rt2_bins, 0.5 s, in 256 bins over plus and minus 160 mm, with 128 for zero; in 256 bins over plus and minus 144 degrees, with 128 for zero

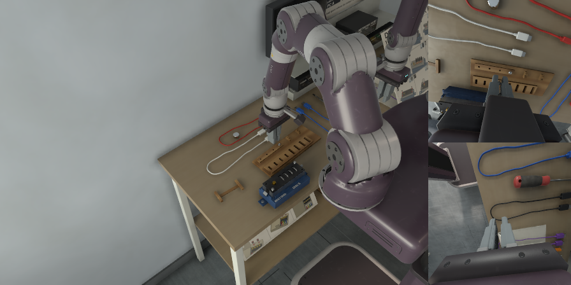R 298 -318 123, -1 1 -100, 100 0 -1, 12. L 433 53 78, 2 0 -100, 5 -100 0, 8. Base. Camera -156 618 940, 60 -34 -73, -59 -80 -11

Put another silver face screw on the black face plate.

0 128 128 128 128 128 128 222 42 138 144 128 128 126 236 128 128 128
